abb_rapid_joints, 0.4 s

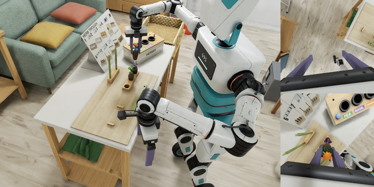R joints 105 82 -97 111 -85 96 -59, 384 -417 1010, 0 1 -100, -100 3 0, 36. L joints 106 52 -91 84 -81 103 -146, 504 327 1088, 0 0 -100, 0 -100 0, 128. Torso joints 394. Base. Camera 660 810 1874, -18 -69 -70, -98 22 4
T_ROB_R: MoveAbsJ [105.0,81.9,-96.9,110.6,-84.9,96.2,-59.1], vmax, fine, tool0;
T_ROB_R: g_MoveTo 36.1;
T_ROB_L: MoveAbsJ [106.3,51.5,-90.8,84.0,-80.9,102.9,-146.5], vmax, fine, tool0;
T_ROB_L: g_MoveTo 128.0;
Set_torso [393.7];
Set_base [0.0,0.0,0.0];

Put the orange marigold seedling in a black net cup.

T_ROB_R: MoveAbsJ [104.8,96.4,-93.5,109.4,-87.6,101.2,-74.7], vmax, fine, tool0;
T_ROB_R: g_MoveTo 32.8;
T_ROB_L: MoveAbsJ [106.3,51.5,-90.8,84.0,-81.0,102.9,-146.5], vmax, fine, tool0;
